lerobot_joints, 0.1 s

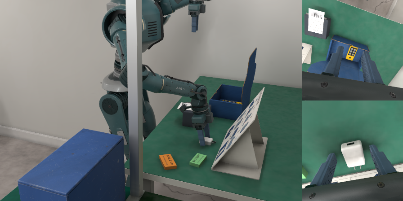R joints 51 58 -83 103 52 -63 59, 433 -289 20, 21 -2 -98, 11 99 1, 64. L joints 109 31 -76 122 117 -101 96, 299 80 400, 1 0 -100, 0 100 0, 35. Torso joints 474. Base. Camera 615 -1631 753, -27 88 -39, 95 30 0
{"right_j1.pos": 50.8, "right_j2.pos": 58.1, "right_j3.pos": -82.8, "right_j4.pos": 102.9, "right_j5.pos": 52.2, "right_j6.pos": -62.7, "right_j7.pos": 59.4, "right_grip.pos": 58, "left_j1.pos": 108.9, "left_j2.pos": 31.1, "left_j3.pos": -75.7, "left_j4.pos": 122.2, "left_j5.pos": 116.6, "left_j6.pos": -101.0, "left_j7.pos": 96.0, "left_grip.pos": 31, "t1.pos": 474.4, "forward.pos": 0.0, "left.pos": 0.0, "turn_left.pos": 0.0}

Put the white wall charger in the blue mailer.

{"right_j1.pos": 50.7, "right_j2.pos": 58.1, "right_j3.pos": -82.7, "right_j4.pos": 103.0, "right_j5.pos": 52.1, "right_j6.pos": -62.8, "right_j7.pos": 59.8, "right_grip.pos": 58, "left_j1.pos": 108.9, "left_j2.pos": 31.1, "left_j3.pos": -75.7, "left_j4.pos": 122.2, "left_j5.pos": 116.6, "left_j6.pos": -101.0, "left_j7.pos": 96.0, "left_grip.pos": 31, "t1.pos": 474.4, "forward.pos": 0.0, "left.pos": 0.2, "turn_left.pos": 0.0}
